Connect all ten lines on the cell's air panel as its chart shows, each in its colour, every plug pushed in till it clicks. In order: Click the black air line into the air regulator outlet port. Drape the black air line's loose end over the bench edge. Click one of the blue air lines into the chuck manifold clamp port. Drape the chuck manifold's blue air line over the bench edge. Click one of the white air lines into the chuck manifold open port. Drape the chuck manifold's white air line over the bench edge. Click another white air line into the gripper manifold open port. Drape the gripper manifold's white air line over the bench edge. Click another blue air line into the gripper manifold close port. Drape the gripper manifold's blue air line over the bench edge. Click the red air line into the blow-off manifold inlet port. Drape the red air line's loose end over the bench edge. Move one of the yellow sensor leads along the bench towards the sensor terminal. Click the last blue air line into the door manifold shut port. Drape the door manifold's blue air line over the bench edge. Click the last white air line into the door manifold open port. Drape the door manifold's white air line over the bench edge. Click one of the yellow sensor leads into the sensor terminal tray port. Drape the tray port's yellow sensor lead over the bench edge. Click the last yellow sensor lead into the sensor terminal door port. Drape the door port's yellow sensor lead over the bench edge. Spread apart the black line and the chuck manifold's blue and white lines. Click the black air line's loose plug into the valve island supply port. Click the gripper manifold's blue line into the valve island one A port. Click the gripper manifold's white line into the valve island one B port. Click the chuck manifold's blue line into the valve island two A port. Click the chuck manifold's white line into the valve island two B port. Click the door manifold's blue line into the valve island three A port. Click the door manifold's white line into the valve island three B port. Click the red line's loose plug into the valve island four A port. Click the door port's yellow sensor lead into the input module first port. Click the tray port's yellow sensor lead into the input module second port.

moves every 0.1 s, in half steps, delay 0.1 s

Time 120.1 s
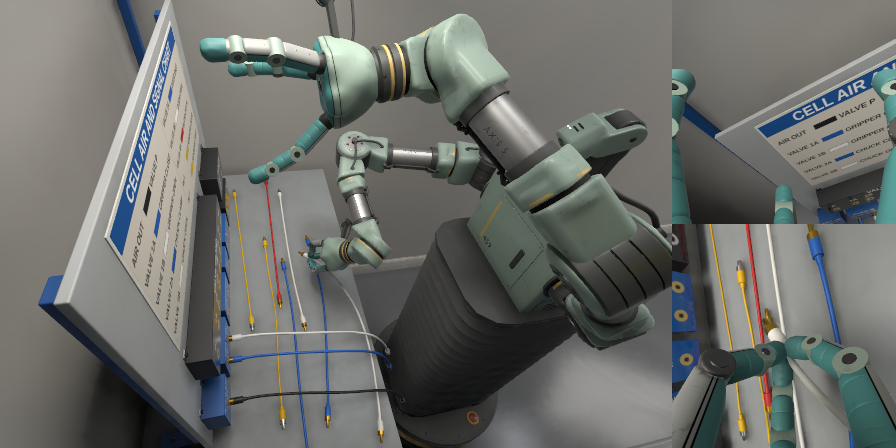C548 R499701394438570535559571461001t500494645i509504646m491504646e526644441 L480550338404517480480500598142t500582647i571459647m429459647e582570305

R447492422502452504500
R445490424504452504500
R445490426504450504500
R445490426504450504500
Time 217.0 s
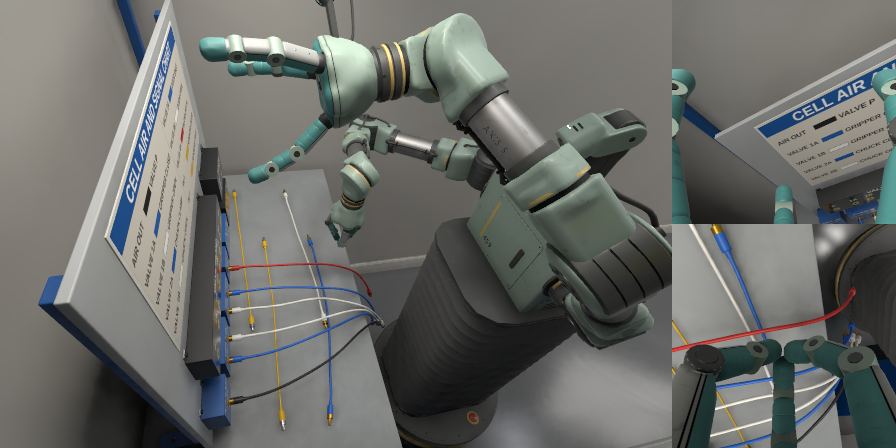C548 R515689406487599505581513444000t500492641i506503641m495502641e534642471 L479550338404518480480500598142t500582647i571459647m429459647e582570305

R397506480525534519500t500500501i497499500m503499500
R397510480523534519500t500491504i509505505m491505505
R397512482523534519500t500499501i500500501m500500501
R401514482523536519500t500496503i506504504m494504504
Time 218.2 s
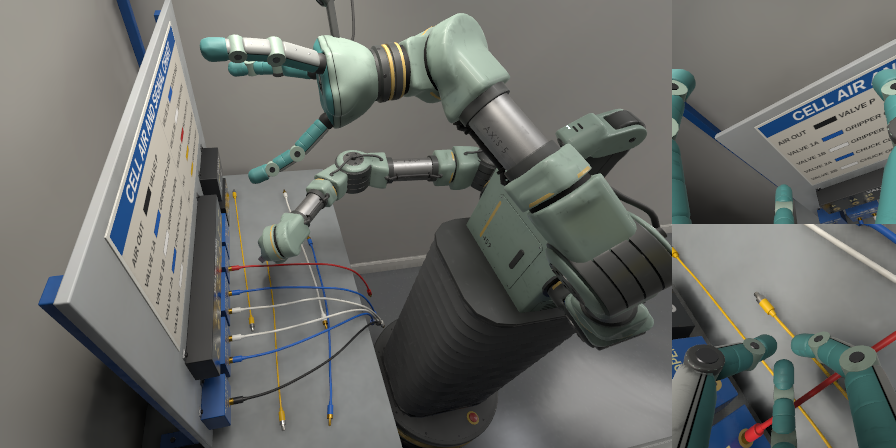C548 R470700404481579558528561426015t500485646i514508647m487507647e526646424 L480550338404517480480500598142t500582647i571459647m429459647e582570305

R473540521518520509500
R483536523514514506500
R493528520508508504500
R499520516504504504500
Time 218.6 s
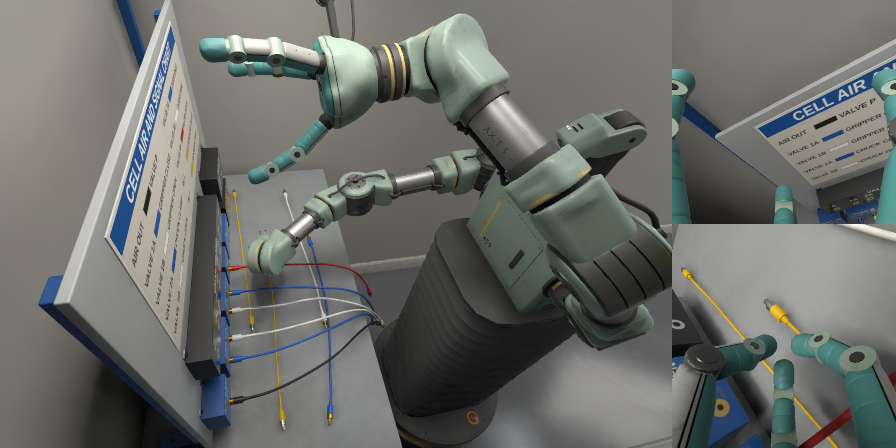C548 R465706408484572567518569430015t500485646i514508647m487507647e528652414 L480550338404518480480500598142t500582647i571459647m429459647e582570305

hold
hold
hold
hold
hold
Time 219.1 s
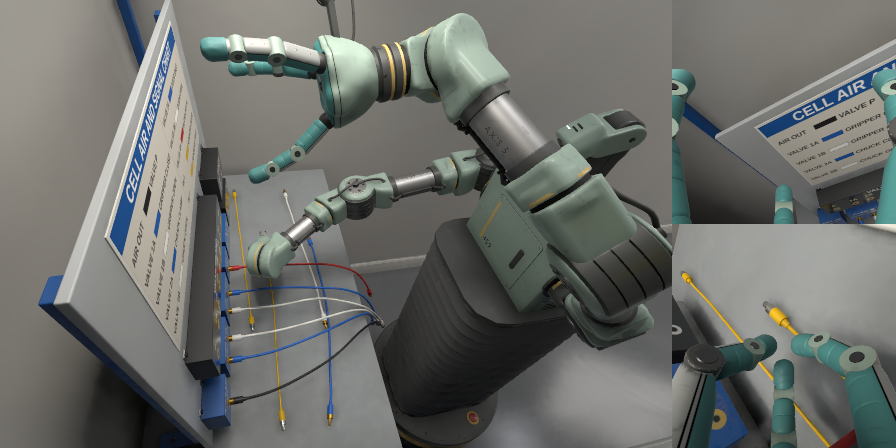C548 R465708409484572568517570430015t500485646i514508647m487507647e529653413 L480550338404517480480500598142t500582647i571459647m429459647e582570305

hold
R510496504
hold
hold
hold
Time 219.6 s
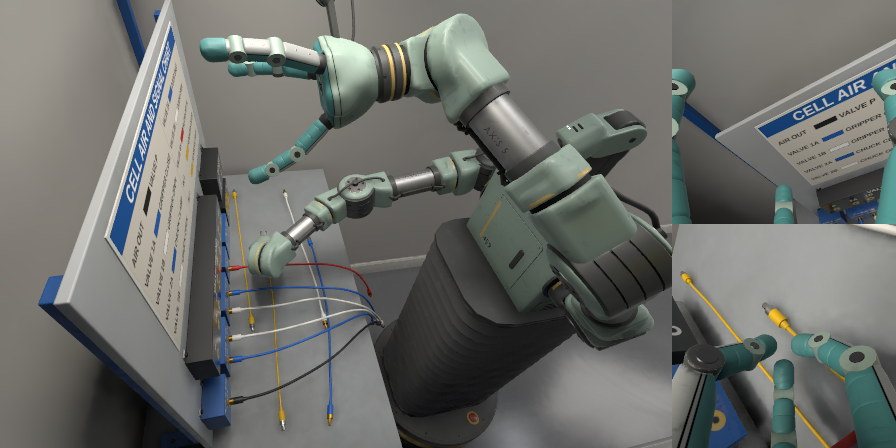C548 R465708409484572568517570430015t500485646i514508647m487507647e528653415 L480550338404517480480500598142t500582647i571459647m429459647e582570305

hold
R504502508
R501510516
R497522532
R495530540
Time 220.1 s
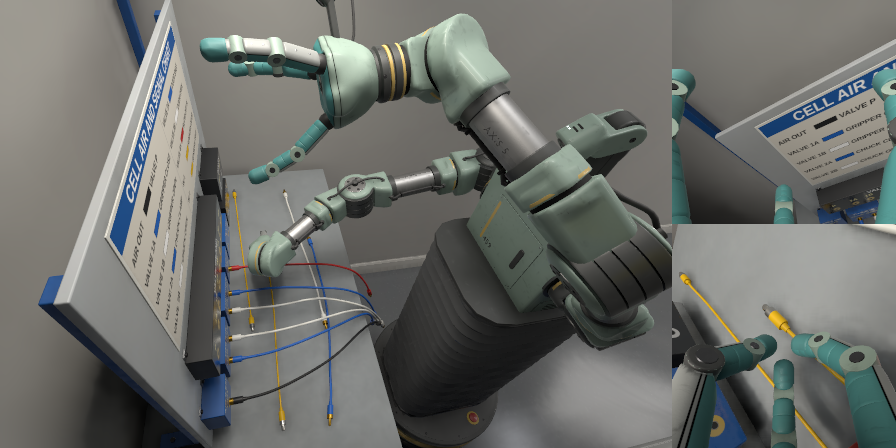C548 R465710411484572568517570430015t500485646i514508647m487507647e528654416 L480550338404517480480500598142t500582647i571459647m429459647e582570305

R495534542
R497534534
R501528522
R504518508
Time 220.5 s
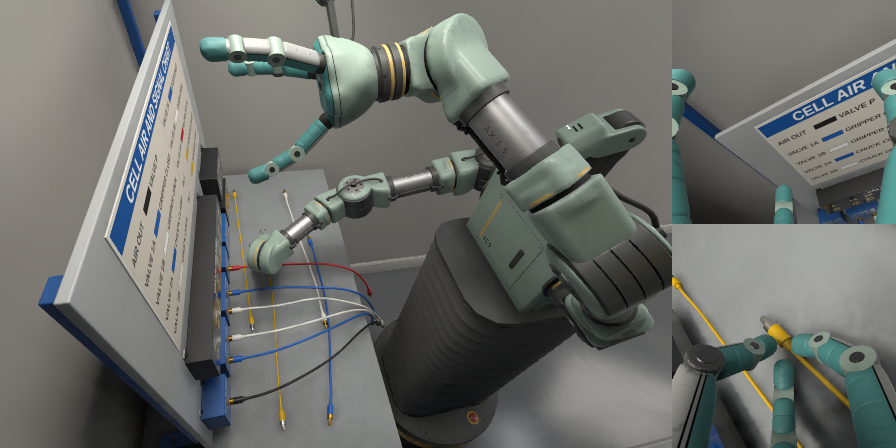C548 R463716417484572568517570430015t500485646i514508647m487507647e529658418 L480550338404517480480500598142t500582647i571459647m429459647e582570305

R506508502
hold
hold
Ri500502500m499502500
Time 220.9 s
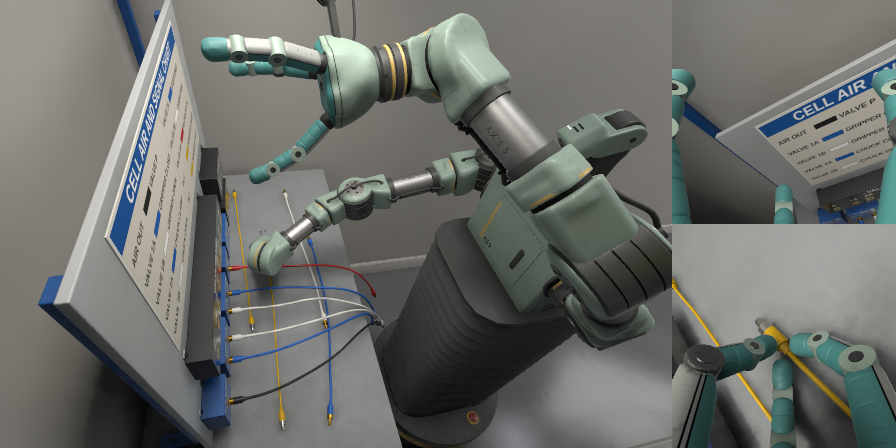C548 R463717418484572568517570430014t500485646i514506647m487506646e529658418 L480550338404517480480500598142t500582647i571459647m429459647e582570305

Rm499503500
R506500502i500503500
R506502502t500505500i496500500m504500500
R506504500m503500501
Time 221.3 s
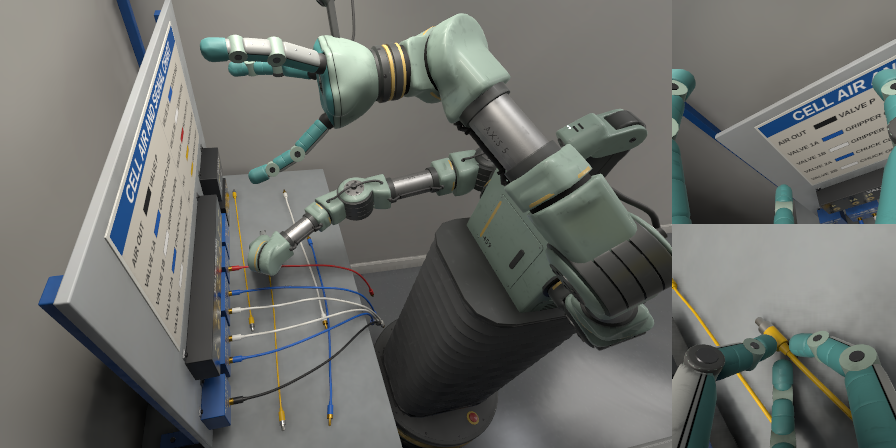C548 R463717418484572568517570430012t500486646i513506646m487506646e529658418 L480550338404517480480500598142t500582647i571459647m429459647e582570305

R506508500t500505500i496499501m503499501
R506510500t500499500i496499501m503499501
R508512502t500500499i500502500m504499500
R508514504i501503500m505499500
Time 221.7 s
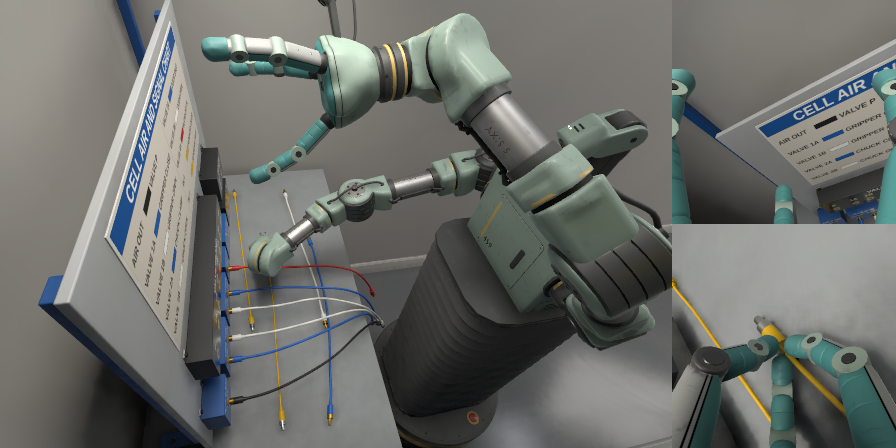C548 R463718417484571568517570430007t500485647i510502646m491502646e529659416 L480550338404517480480500598142t500582647i571459647m429459647e582570305

Ri499503500m501502500
R508512504t500508497i491499497m507499497
hold
hold
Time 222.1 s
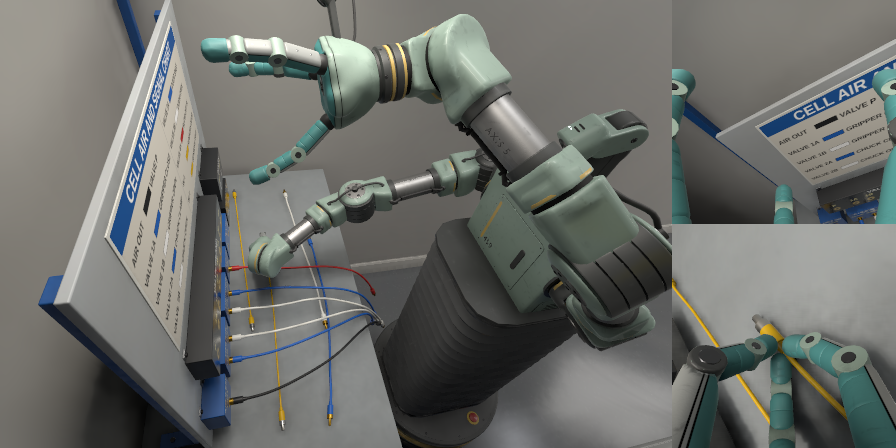C548 R463718417483571568516570431005t500485647i509502646m492501646e529659416 L480550338404517480480500598142t500582647i571459647m429459647e582570305

hold
hold
hold
R508504504
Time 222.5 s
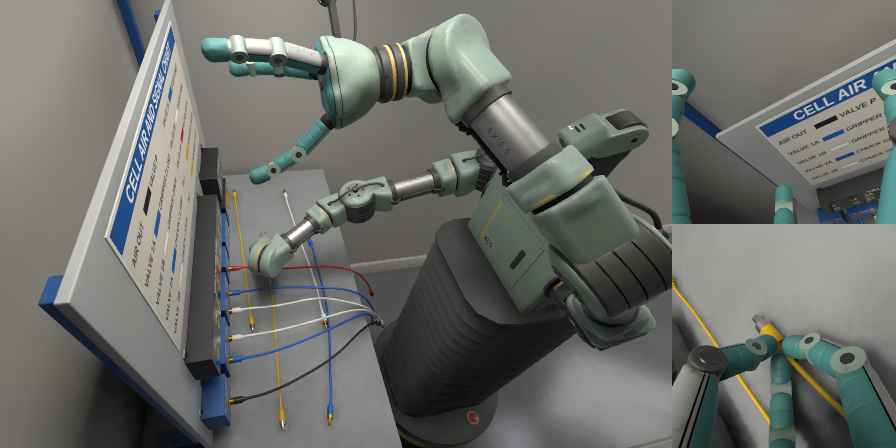C548 R463718417483571568516570431005t500485647i509502646m492501646e529659416 L480550338404517480480500598142t500582647i571459647m429459647e582570305

R506494504
R506476506
R506460510
R503452526498502500500m507498496
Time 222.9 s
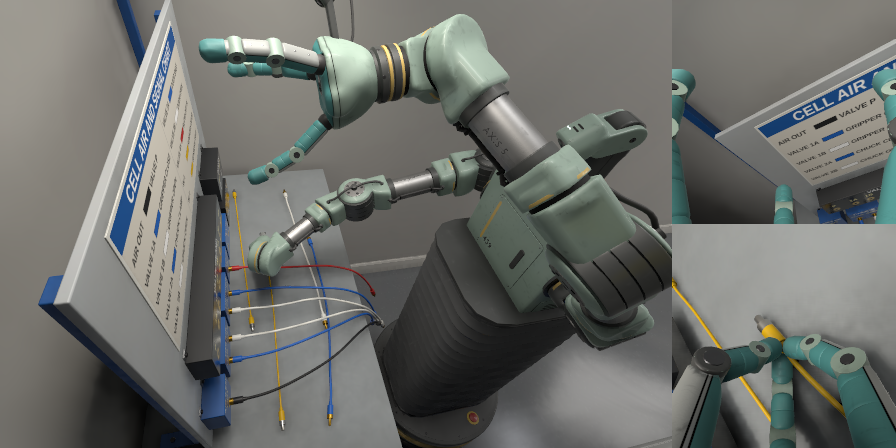C548 R463716418484572568517570430002t500491645i509503646m492503646e528657419 L479550338404518480480500598142t500582647i571459647m429459647e582570305

R499458542
R494470566
R489484582500502500500i492498497
R487492594
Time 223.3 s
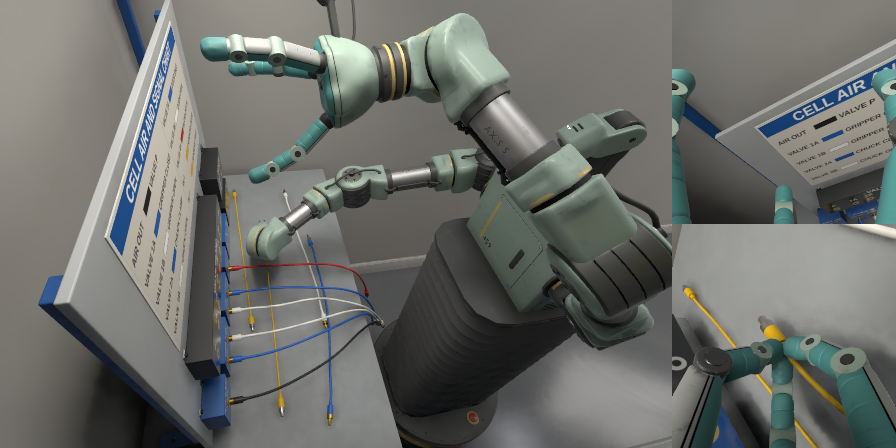C548 R461710427485572568516569430002t500491645i509503646m492503646e527655429 L480550338404517480480500598142t500582647i571459647m429459647e582570305

R485496596500502500500
R485494598
R485494596500502500500t500503499
R485494596
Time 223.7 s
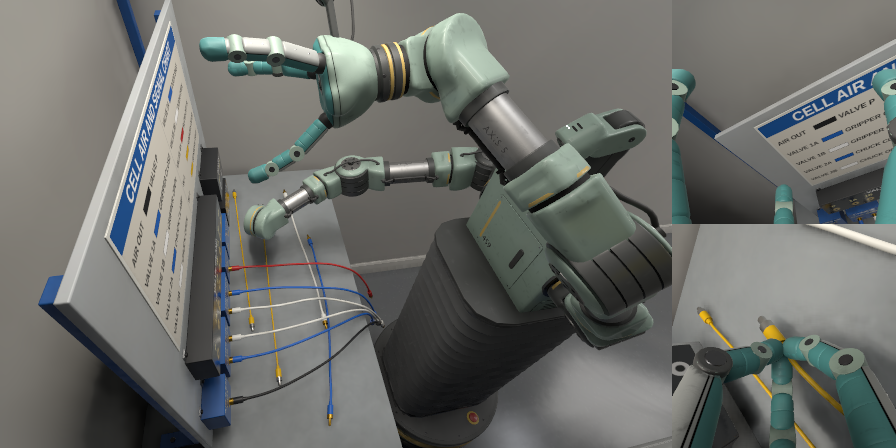C548 R458710444486572568516569429001t500491645i508503646m492503646e527654439 L479550338404517480480500598142t500582647i571459647m429459647e582570305

R485494596
R487496594m508497496
R487498588
R492506570500502500500i492497496
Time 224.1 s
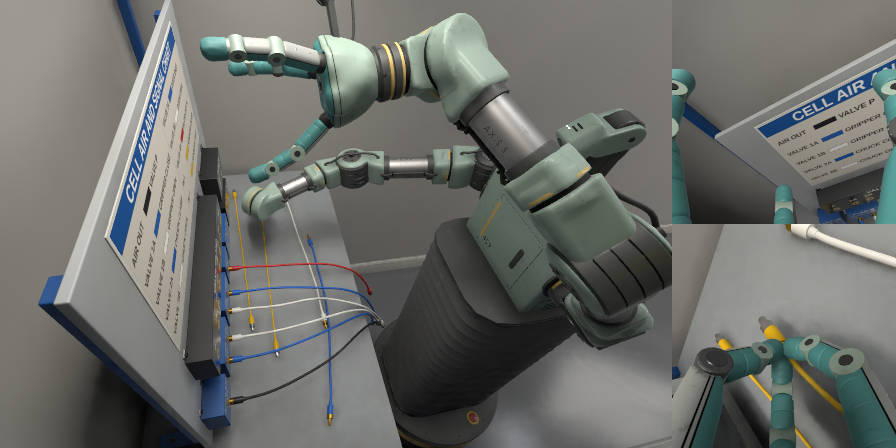C548 R454710461486572568515569429001t500491645i508503646m492503646e528654446 L480550339404517480480500598142t500582647i571459647m429459647e582570305

R494514552
R499524526
R504528510
R506524500
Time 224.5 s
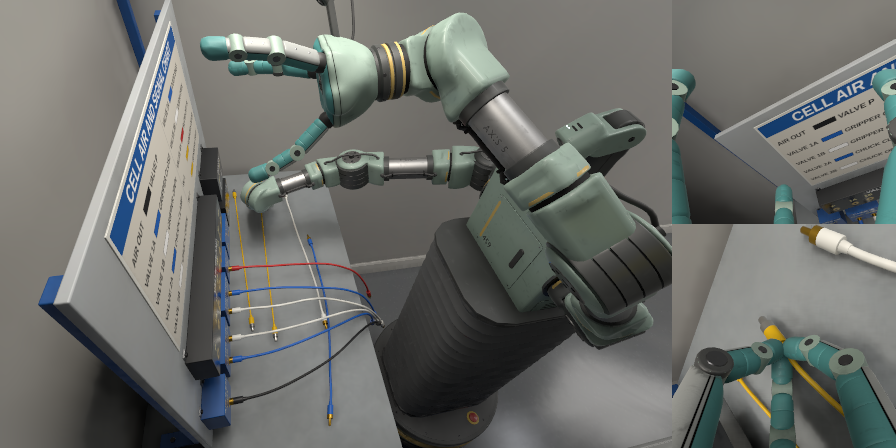C548 R453714468487572568515569429001t500491645i508503646m492503646e528656444 L479550339404517480480500598142t500582647i571459647m429459647e582570305

R506518498
hold
hold
R508498498
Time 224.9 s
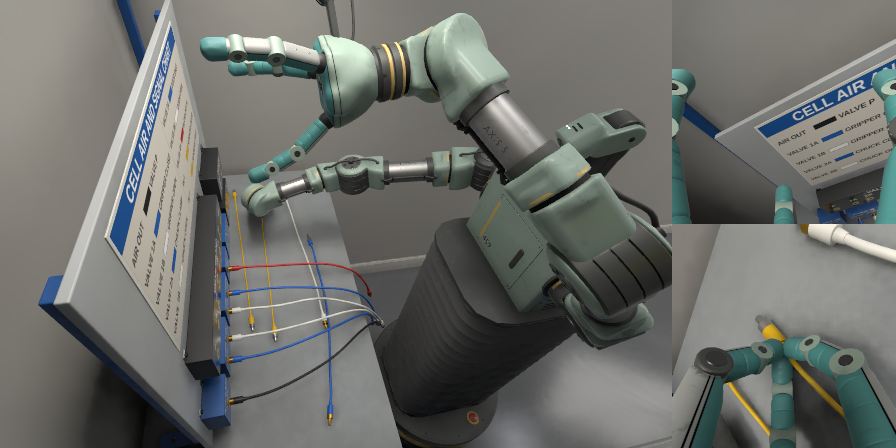C548 R452717468487572568515569429001t500491645i508503646m492503646e528658442 L480550338404517480480500598142t500582647i571459647m429459647e582570305

hold
hold
hold
Rt500502499i493498497m507498497
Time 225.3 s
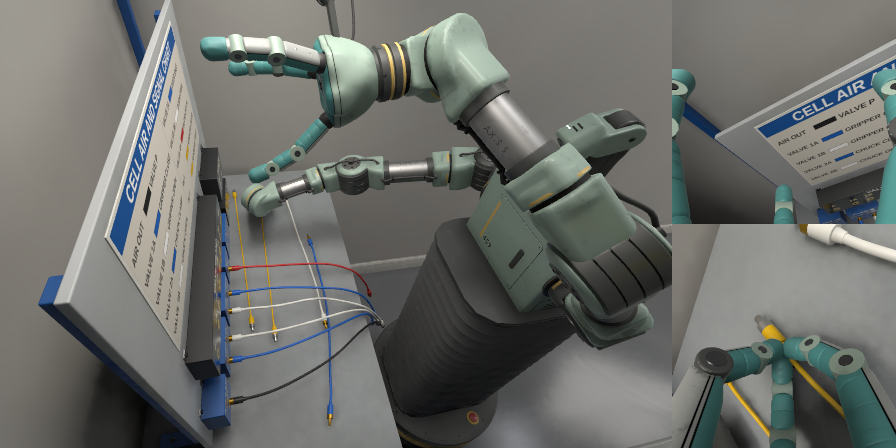C548 R452717467487572568515569429001t500491645i508503646m492503646e528658442 L480550338404517480480500598142t500582647i571459647m429459647e582570305

Rt500498500i498500498m502501498
Rt500494501i504504500m496504500
Rt500492501i507505500m494506500
Rt500492501i507505500m494506500
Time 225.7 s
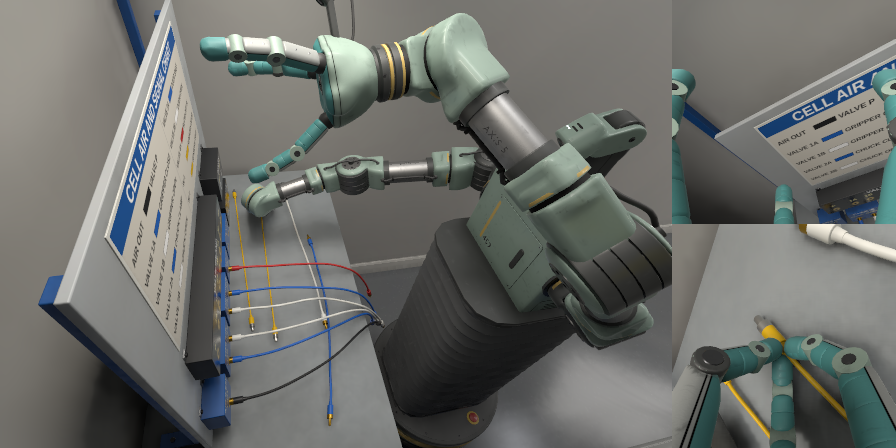C548 R452717467487572568515569429009t500486646i511505646m489505646e528658442 L479550339404517480480500598142t500582647i571459647m429459647e582570305

Rt500496501i506504501m494505501
Rt500499500i504504501
hold
R508492498t500501500i503504502m496504502
R508484498
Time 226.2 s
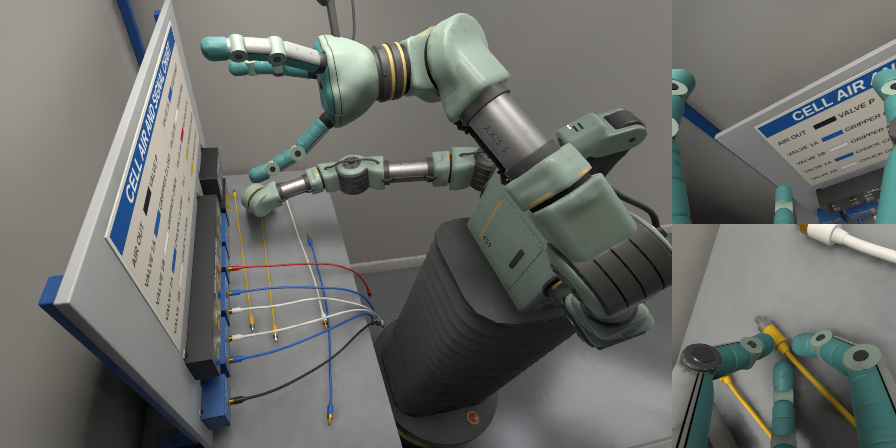C548 R453717467487572568515569429018t500482646i515508646m486507646e528658442 L480550338404517480480500598142t500582647i571459647m429459647e582570305

R508470496
R508450496i501502501m499502501e497470516
R508434494i498499500m502499500
R508426492i498498499m502498499
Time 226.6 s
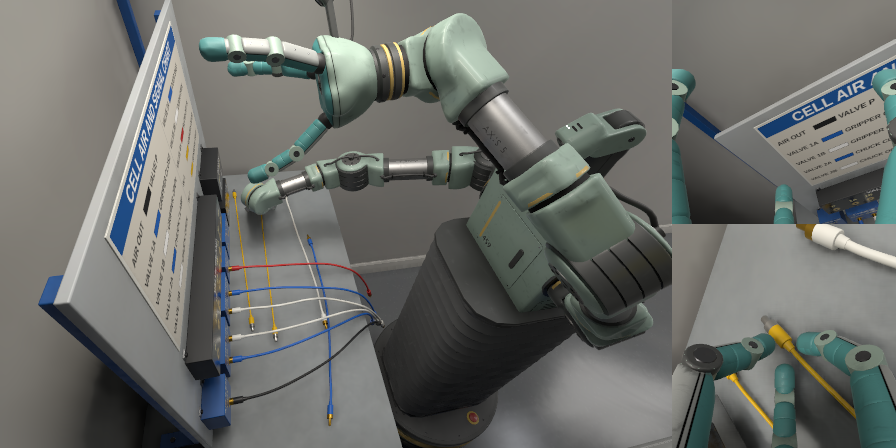C548 R453712467487572568515569429023t500483647i517511648m483511647e528653447 L479550339404518480480500598142t500582647i571459647m429459647e582570305

R508432492m502498499
R508446492
R506464496
R506480496
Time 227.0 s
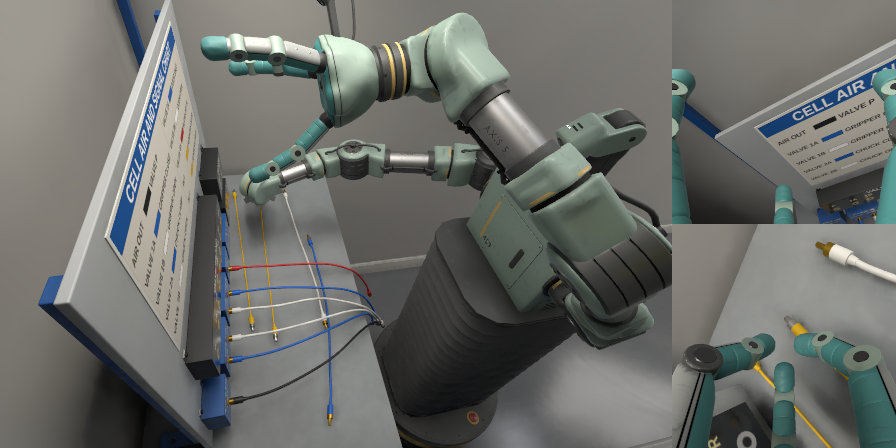C548 R453702466487572568515569429019t500483647i515509647m485509647e528649450 L480550338404517480480500598142t500582647i571459647m429459647e582570305

hold
R506494498
hold
hold
hold
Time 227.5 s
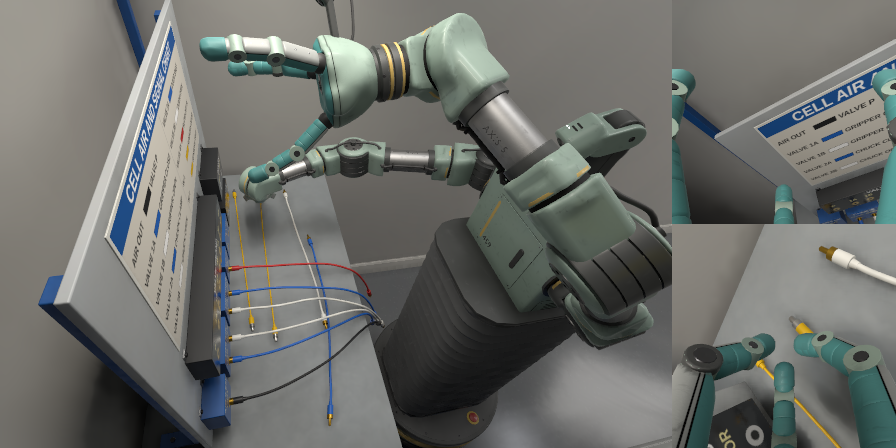C548 R453700466487572568515569429019t500483647i515509647m485509647e527648450 L480550339404517480480500598142t500582647i571459647m429459647e582570305

hold
R506496496
R504496494
hold
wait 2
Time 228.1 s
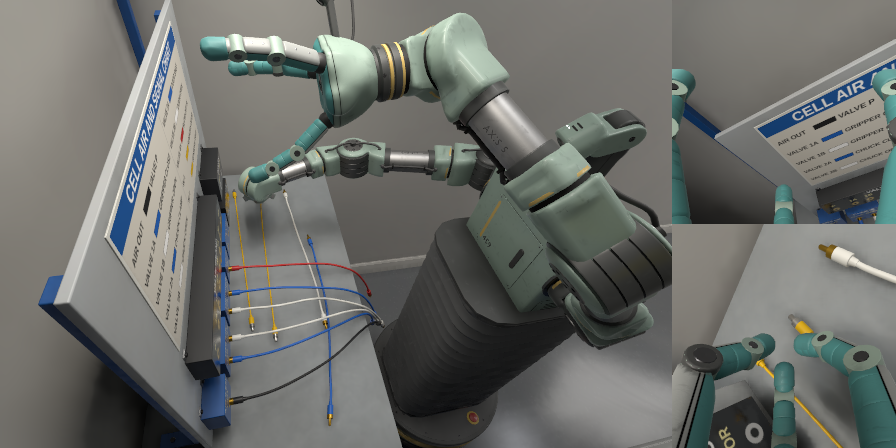C548 R453700465487572568515569429019t500483647i515509647m485509647e527648449 L480550339404517480480500598142t500582647i571459647m429459647e582570305

R512494490502498500500t500502500i498499500m502499500
R523494481504496500500t500505498i494496497m506496497
R537492461506494500500t500501500i499499500m501499500
R550490444508492498500
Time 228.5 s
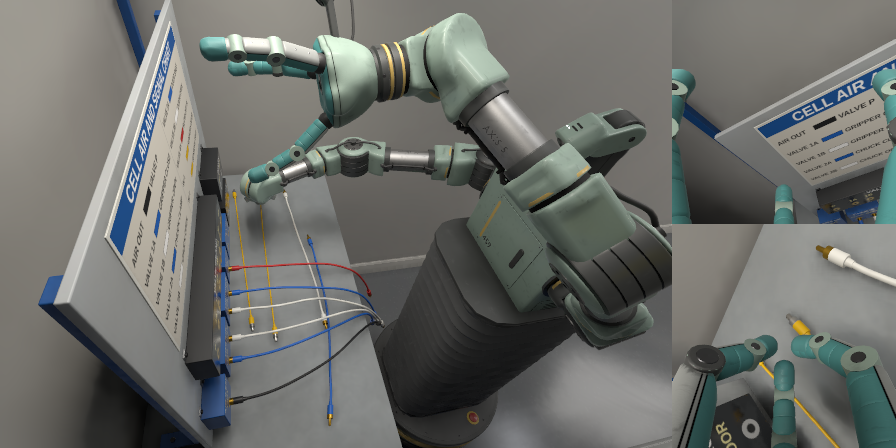C548 R455700463485571569516570431011t500486646i512507645m488507645e528648452 L479550339404517480480500598142t500582647i571459647m429459647e582570305

R565488424508492498500e502496510
R575488409508490500500e498486502
R584486401506494504500
R586486397504496508500
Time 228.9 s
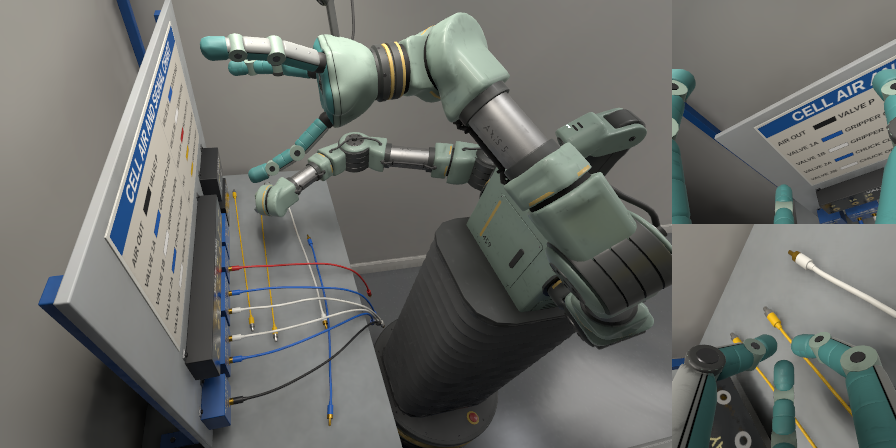C548 R466699448481568571520574435015t500485647i513508646m486508646e528646455 L480550338404517480480500598142t500582647i571459647m429459647e582570305

R588486397498500510500
R590488399496500512500
R593492403494502510500e492436454
R595498405494500506500e492440444
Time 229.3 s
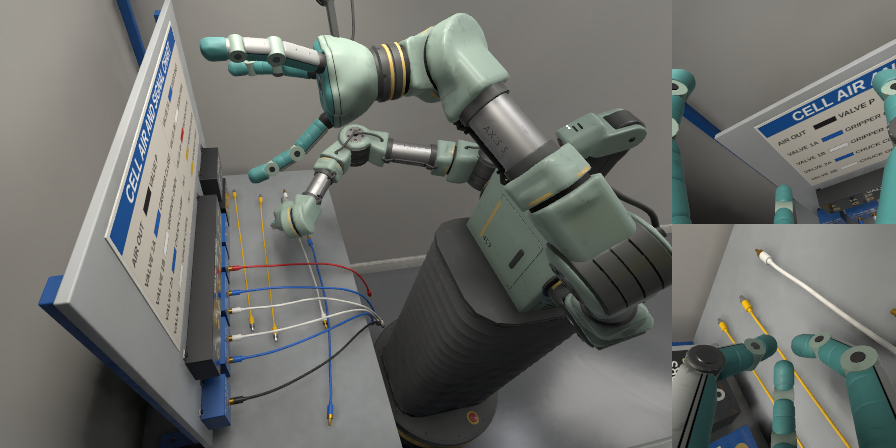C548 R481698431475567570515574434015t500485647i514508646m486508646e527637450 L480550339404517480480500598142t500582647i571459647m429459647e582570305

R597504411494498500500
R597514417494496492500
R584522433496496488500
R570530450496496488500
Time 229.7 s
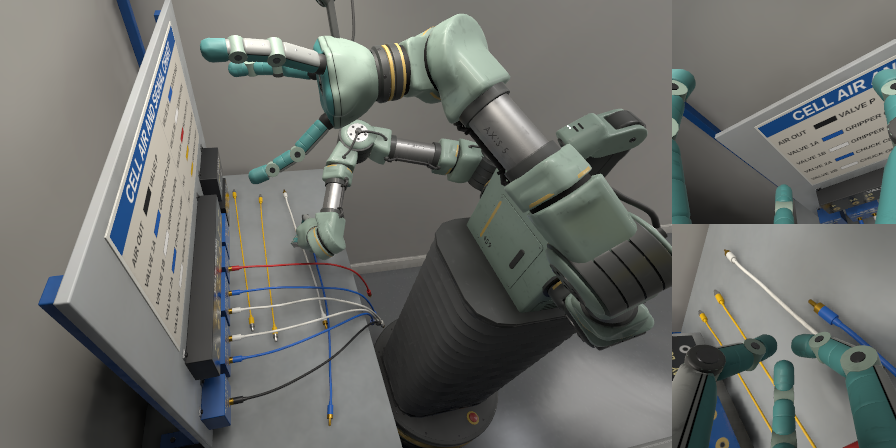C548 R497700417475570567518571433015t500485647i514508646m486508646e526630440 L480550338404517480480500598142t500582647i571459647m429459647e582570305

R547534476498496490500
R528534493498496494500
R512526506
R504518510
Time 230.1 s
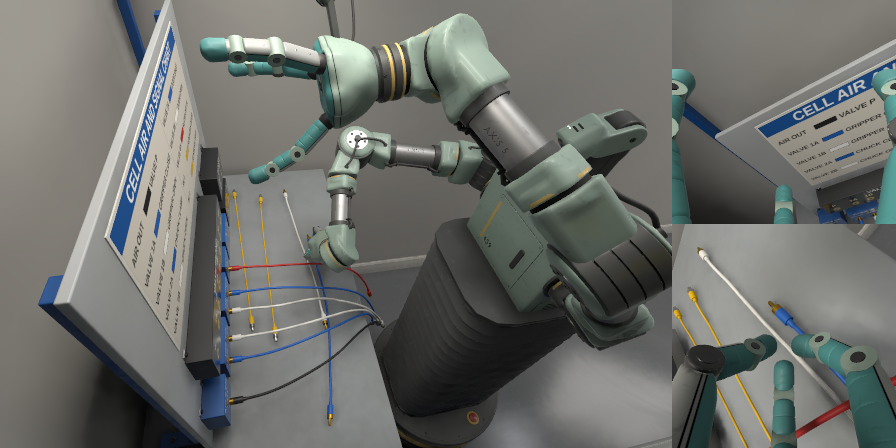C548 R503706414476571566523570432015t500485647i514508646m486508646e526633438 L480550338404517480480500598142t500582647i571459647m429459647e582570305

R502508508
hold
R502498500
hold
hold
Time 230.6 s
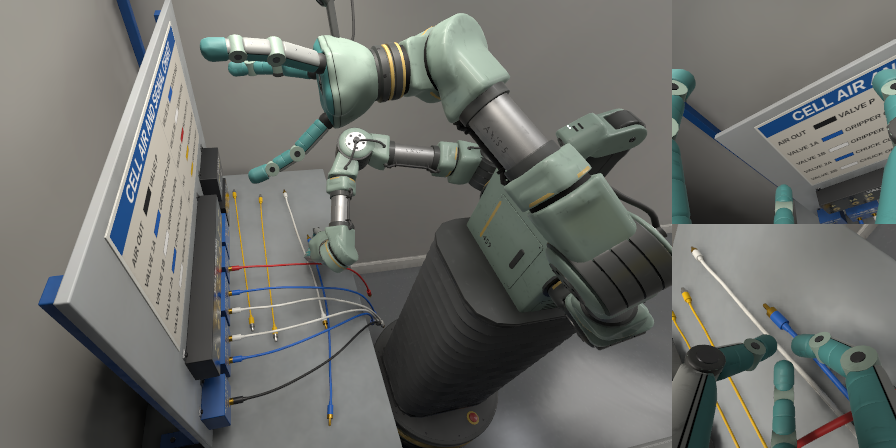C548 R503707415477572566523570432015t500485647i514508646m486508646e526634439 L480550338404517480480500598142t500582647i571459647m429459647e582570305

hold
hold
R500498500
R500498502
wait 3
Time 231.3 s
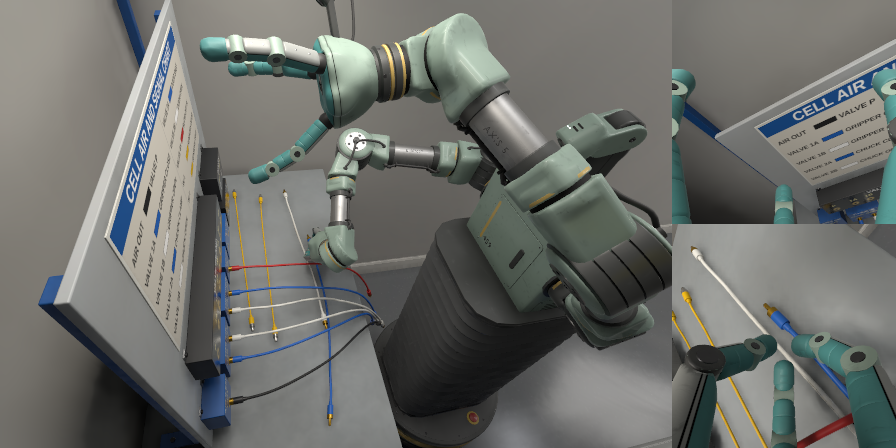C548 R503708415477572566523570432015t500485647i514508646m486508646e526634439 L480550338404517480480500598142t500582647i571459647m429459647e582570305

R500502506
R496510514
R491524528500500498500
R489534536e505548538
R489538536
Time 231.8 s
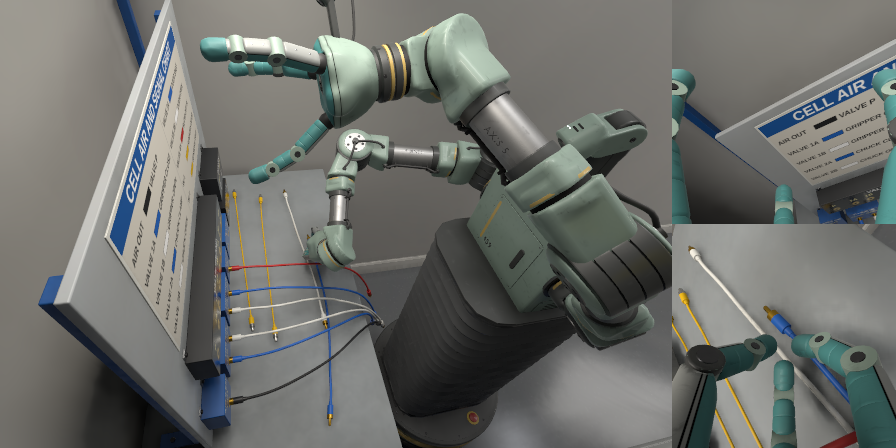C548 R501711419477572566524570432015t500485647i514508646m486508646e526638443 L480550338404517480480500598142t500582647i571459647m429459647e582570305

R491536530
R495530518
R500520508
R502508500
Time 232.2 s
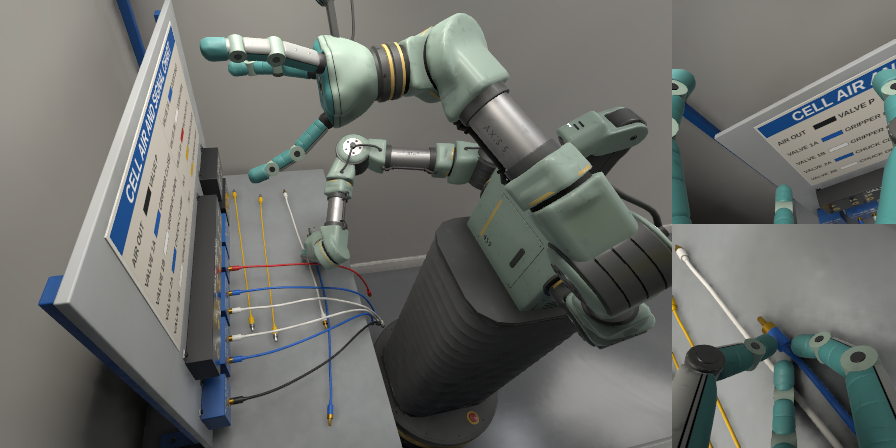C548 R500717423477572566524569432014t500485647i514507646m487507646e527644446 L480550338404517480480500598142t500582647i571459647m429459647e582569305

hold
hold
hold
Ri499502501m499503501
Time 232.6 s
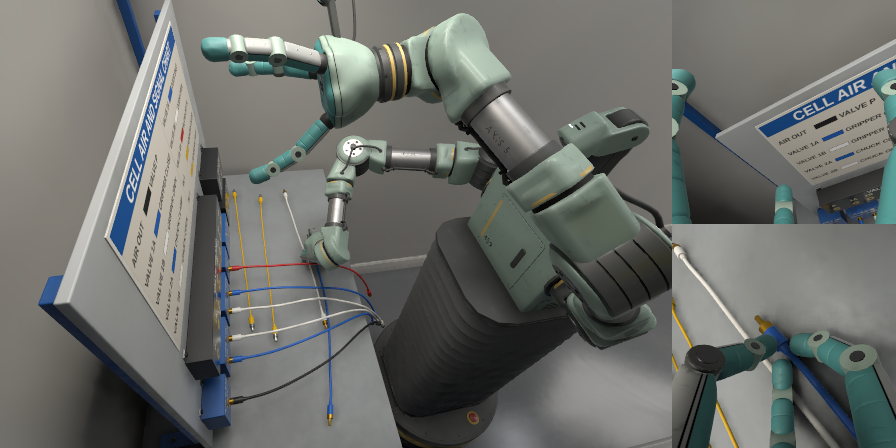C548 R500717423477572566524569432014t500485647i514506646m487506646e527645446 L480550338404517480480500598142t500582647i571459647m429459647e582569305

R504502502t500505500i496500501m503500501
R504506502i496499500
R504508502t500505500i495499500m504499500
R504510502t500500499i495499500m505499500
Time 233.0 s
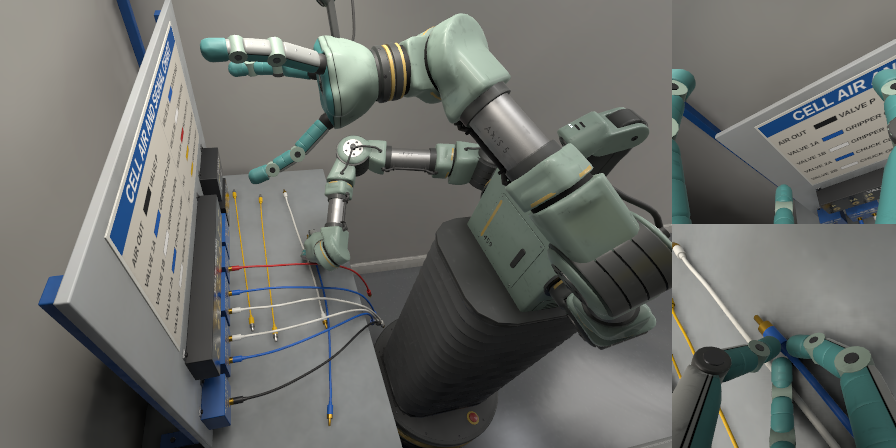C548 R500718422477572565524570432007t500488647i510504646m489504646e527645446 L480550338404517480480500598142t500582647i571459647m429459647e582569305

R504512502t500500499i495499500m505500500
R504514504i500502500m506500500
R504514504i498502499m503502499
Rt500508497i491499496m509499496
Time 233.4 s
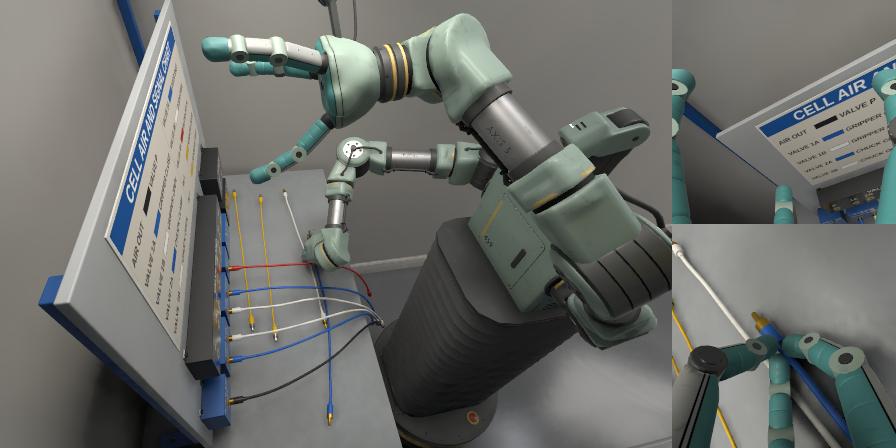C548 R499718422476572566523570432007t500485647i510501646m491501647e527646446 L480550338404517480480500598142t500582647i571459647m429459647e582569305

R504512506
hold
hold
hold
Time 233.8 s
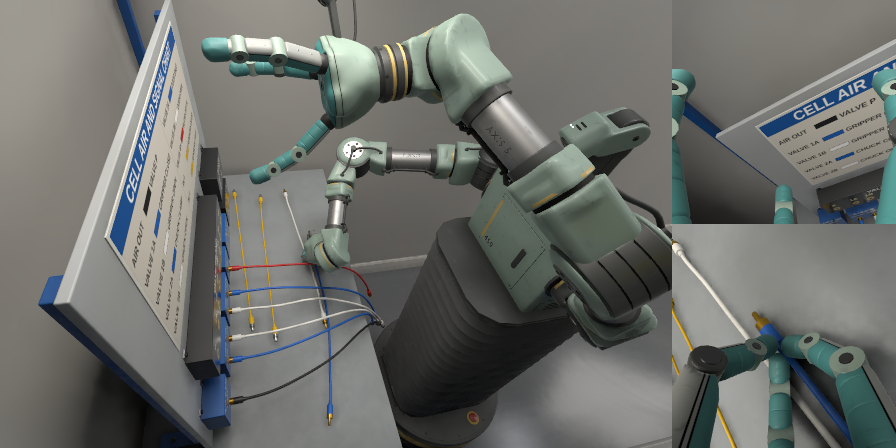C548 R499718422476571566523570432006t500485647i509501646m491500646e527646445 L480550338404517480480500598142t500582647i571459647m429459647e582569305

R504506506
R504498506
R504484506
R504470506
R500454502500494500500i491498496
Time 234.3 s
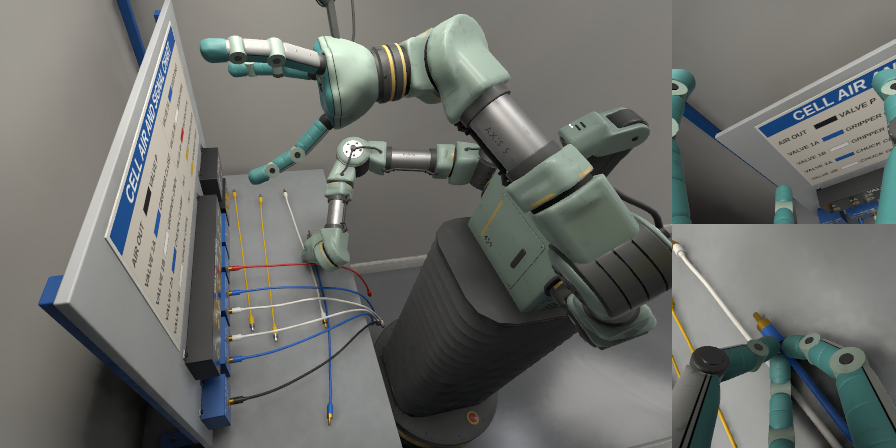C548 R500717423477572566524570432003t500490646i509503646m491502647e527644446 L479550338404518480480500598142t500582647i571459647m429459647e582569305

R494442498500488500500m509498496
R488440494500478500500
R480442491502470502500e503486522
R474448491502462502500i491497496
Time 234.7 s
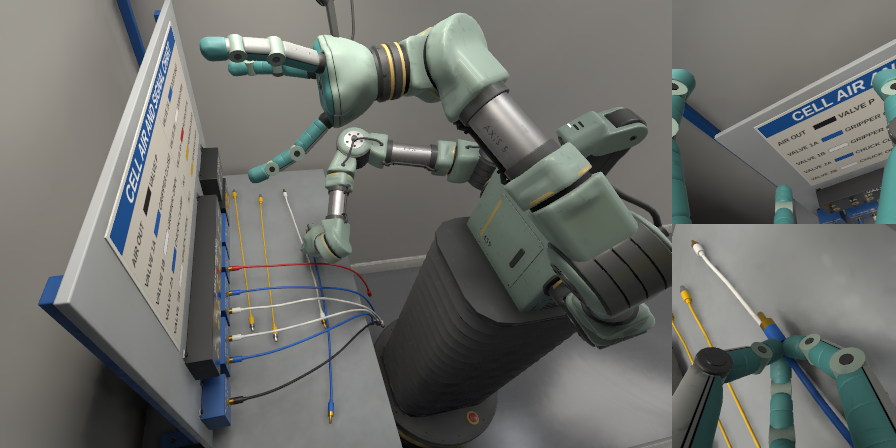C548 R498708422472572563529570434002t500491645i509503647m491502647e527637449 L480550338404517480480500598142t500582647i571459647m429459647e582569305

R468454493504456504500
R466456493504454504500
R466460491502454504500
R466466491502452504500
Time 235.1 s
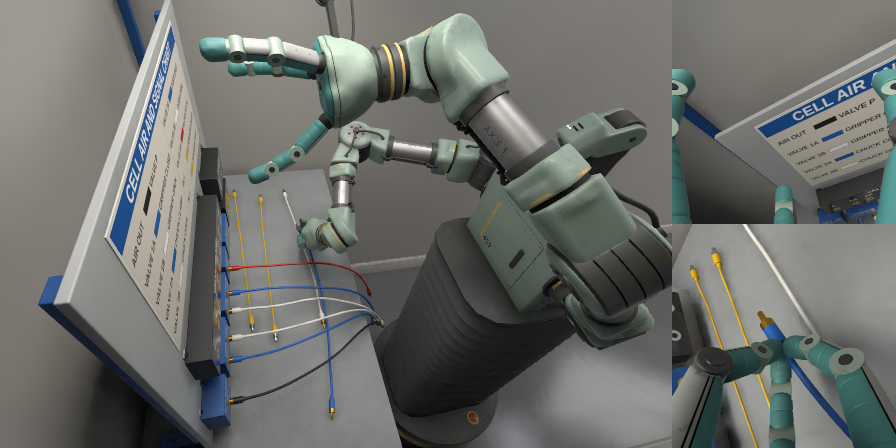C548 R491701421455570555544571445002t500491645i509503647m491502647e528639456 L479550338404518480480500598142t500582647i571459647m429459647e582569305

R466472491502452504500
R466482493502452504500
R464488491502452502500
R464492491502452502500
